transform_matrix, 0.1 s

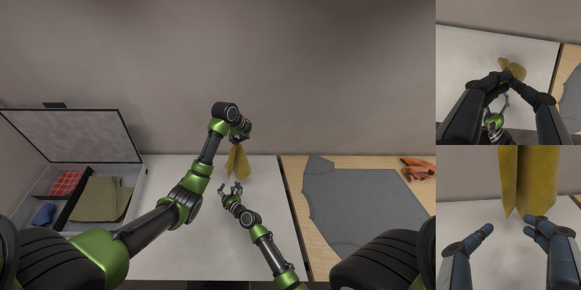R 476 -64 180, 88 0 -47, 2 -100 3, 50, tips 0 -34 145, 12 33 146, -12 33 147. L 610 -95 396, 21 0 -98, 3 -100 0, 0, tips 0 8 145, 12 -4 147, -12 -5 146. Base. Head 0 52. Camera 109 -1 1003, 62 0 -79, 0 -100 0
right matrix: 0.467 0.015 0.884 0.476 0.034 -0.999 -0.001 -0.064 0.883 0.030 -0.468 0.180; gripper: 0.050; thumb: 0.000 -0.034 0.145; index: 0.012 0.033 0.146; middle: -0.012 0.033 0.147
left matrix: 0.977 0.034 0.212 0.610 0.034 -0.999 0.004 -0.095 0.212 0.003 -0.977 0.396; gripper: 0.000; thumb: 0.000 0.008 0.145; index: 0.012 -0.004 0.147; middle: -0.012 -0.005 0.146
base: 0.000 0.000 0.000
head: 0.002 0.906

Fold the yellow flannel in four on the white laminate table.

right matrix: 0.467 0.015 0.884 0.476 0.034 -0.999 -0.001 -0.064 0.883 0.031 -0.468 0.180
left thumb: 0.000 -0.008 0.137; index: 0.012 0.008 0.141; middle: -0.012 0.005 0.141
